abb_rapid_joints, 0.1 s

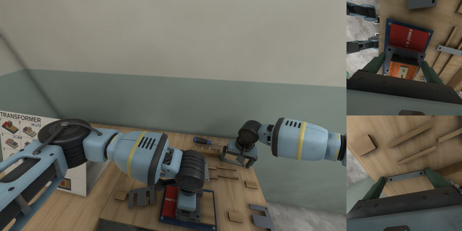R joints 107 47 -108 91 85 -68 64, 517 -301 13, -1 -1 -100, 33 94 -1, 106. L joints 104 6 -101 108 78 -82 5, 343 -43 62, 1 1 -100, 99 -16 1, 95. Torso joints 440. Head 0 38. Camera 181 0 565, 79 0 -62, 0 -100 0
T_ROB_R: MoveAbsJ [106.7,47.5,-108.0,90.9,85.3,-68.3,64.3], vmax, fine, tool0;
T_ROB_R: g_MoveTo 106.4;
T_ROB_L: MoveAbsJ [104.4,6.1,-100.8,107.9,77.9,-82.1,4.6], vmax, fine, tool0;
T_ROB_L: g_MoveTo 95.4;
Set_torso [440.2];
Set_head [0.0,38.1];

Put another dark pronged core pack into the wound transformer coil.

T_ROB_L: MoveAbsJ [104.2,5.4,-100.7,107.2,77.9,-82.1,4.6], vmax, fine, tool0;
T_ROB_L: g_MoveTo 85.0;
